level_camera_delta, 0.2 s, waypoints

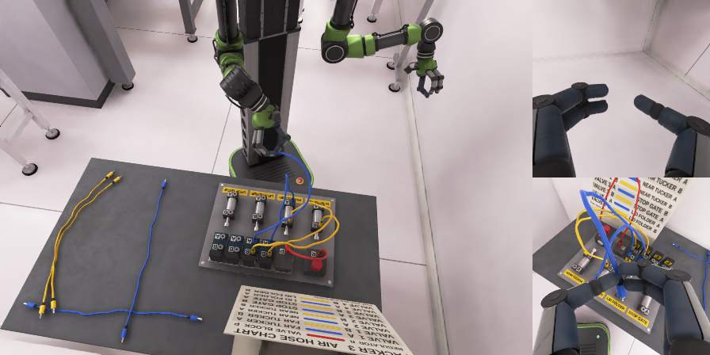R 40 753 523, 20 64 -74, -88 -20 -42, 1, tips 0 -11 128, 12 5 132, -12 10 130. L 659 828 868, 19 47 -86, 2 88 48, 31, tips 0 24 129, 12 -24 130, -12 -24 130. Base. Camera 1073, 2 86 51, 100 -2 0

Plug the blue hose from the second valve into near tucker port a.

R499501499500500500499t500509495i500491494m500493496 L499500499500500500501t500500500i500500500m500500500 B500499500
